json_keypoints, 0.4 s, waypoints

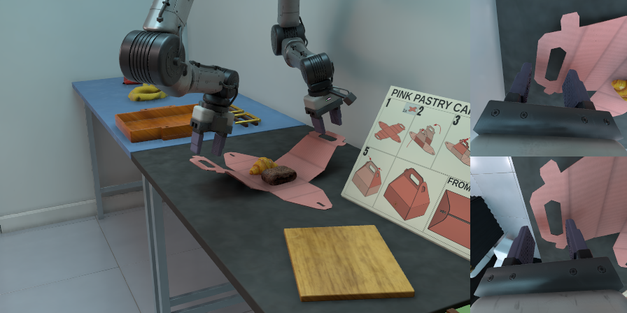R -22 -205 121, -15 -23 -96, 54 80 -28, 50. L 197 117 121, 15 23 -96, -54 -80 -27, 50. Base. Camera 640 -1347 556, -43 84 -33, 90 44 -3
{"right": {"points": [-3.5, -177.4, 235.8, -40.7, -233.0, 130.2, -3.1, -177.5, 110.8]}, "left": {"points": [178.7, 89.4, 236.5, 177.9, 89.1, 111.6, 215.4, 144.8, 130.7]}, "base": [0.0, 0.0, 0.000]}

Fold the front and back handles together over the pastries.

{"right": {"points": [1.0, -196.9, 239.7, -48.9, -254.4, 131.8, 12.3, -165.4, 112.0]}, "left": {"points": [174.8, 108.9, 240.1, 163.2, 77.4, 112.5, 224.3, 166.5, 132.2]}, "base": [-0.1, 0.1, 0.000]}
